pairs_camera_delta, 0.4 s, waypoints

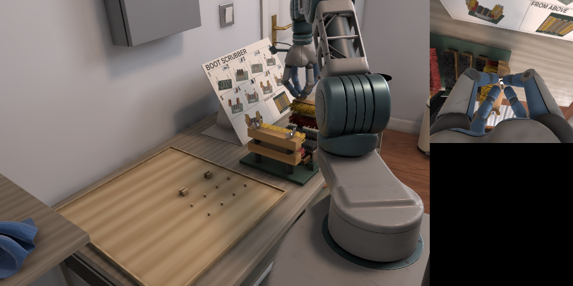R 285 -170 1168, 9 88 46, 96 -20 20, 22, tips 0 -20 156, 16 0 154, 0 21 156, -16 0 154. Base. Camera 584, -8 -88 -47

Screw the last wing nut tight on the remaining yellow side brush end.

position x=-1 y=-12 z=-7 rotation rx=-1.1 ry=-12.0 rz=-6.5 grip=+9 thumb thumb_x=+0 thumb_y=-5 thumb_z=+1 index index_x=+9 index_y=+0 index_z=+3 middle middle_x=+0 middle_y=+4 middle_z=+1 ring ring_x=-9 ring_y=+0 ring_z=+2 | base forward=+0 left=+0 turn_left=+0.0
